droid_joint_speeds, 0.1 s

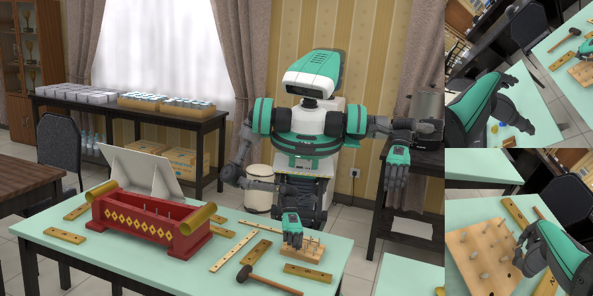R joints 33 22 -51 104 9 -70 42, 495 -6 34, 4 3 -100, 97 25 5, 0, tips 17 36 106, 19 53 108, 6 44 68, -9 40 60, -21 39 54. L joints 59 92 -34 128 86 -68 25, 437 301 320, 0 0 -100, -97 24 0, 96, tips 15 12 123, 21 -106 124, 4 -106 125, -13 -107 122, -28 -104 102. Torso joints 229. Base. Camera 1902 -36 867, -94 -18 -30, -20 98 4

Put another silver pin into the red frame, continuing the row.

[0.06, 0.00, 0.05, 0.14, 0.07, -0.19, -0.04, 1.00, 0.000, 0.000, 0.000, 0.000, 0.000, 0.000, 0.000, 0.000, 0.000, 0.000, 0.000, 0.000, 0.000, 0.000, 0.000, 0.00, 0.00, 0.00, 0.00, 0.00, 0.00, 0.00, 0.00, 0.000, 0.000, 0.000, 0.000, 0.000, 0.000, 0.000, 0.000, 0.000, 0.000, 0.000, 0.000, 0.000, 0.000, 0.000, 0.000, 0.000, 0.000, 0.00]
